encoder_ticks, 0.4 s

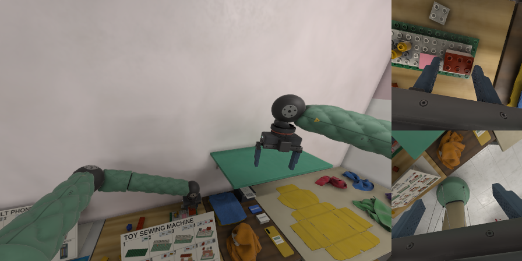R joints 94 52 -74 124 -77 105 -106, 611 -200 581, 0 0 -100, 0 -100 0, 110. L joints 74 37 -105 98 59 -68 91, 774 152 82, 19 7 -98, 34 -94 0, 52. Torso joints 854. Base. Camera 158 14 873, 92 16 -36, 17 -99 0
3120,2645,1211,3459,1172,3239,837,110,2888,2473,859,3163,2723,1277,3080,52,854,0,0,2048

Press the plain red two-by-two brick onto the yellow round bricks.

3119,2645,1211,3460,1172,3239,837,110,2924,2560,825,3234,2784,1329,2797,47,854,0,0,2048
